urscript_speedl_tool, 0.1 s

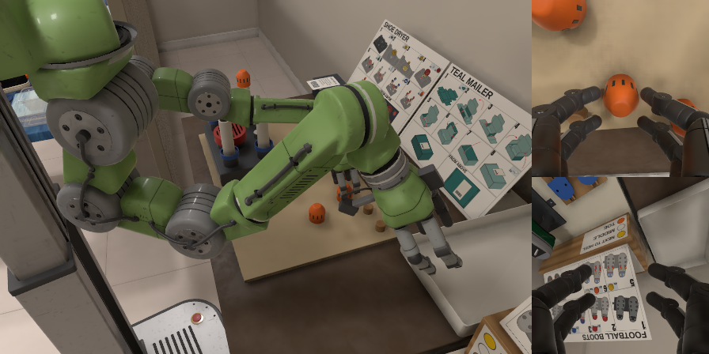R 225 472 391, 56 82 -11, 18 0 98, 60, tips 18 -38 147, 18 38 147, -18 38 147, -18 -38 147. L 180 775 864, 16 99 3, -16 0 99, 41, tips 19 29 146, 18 -29 146, -18 -29 146, -18 28 147. Base. Camera 839, -4 65 76, 100 6 0

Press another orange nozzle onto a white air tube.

speedl(in_tool([0.000, 0.000, 0.000, 0.00, 0.00, 0.00]), a=5) # right
rq_move(133) # right
set_thumb([0.000, 0.000, 0.000]) # right
set_index([0.000, 0.000, 0.000]) # right
set_middle([0.000, 0.000, 0.000]) # right
set_ring([0.000, 0.000, 0.000]) # right
speedl(in_tool([0.014, 0.006, 0.090, 0.01, -0.05, 0.00]), a=5) # left
rq_move(192) # left
set_thumb([0.000, 0.027, 0.001]) # left
set_index([0.000, -0.041, 0.000]) # left
set_middle([0.000, -0.042, 0.001]) # left
set_ring([0.000, 0.072, 0.000]) # left
set_base([0.000, 0.000, 0.00])
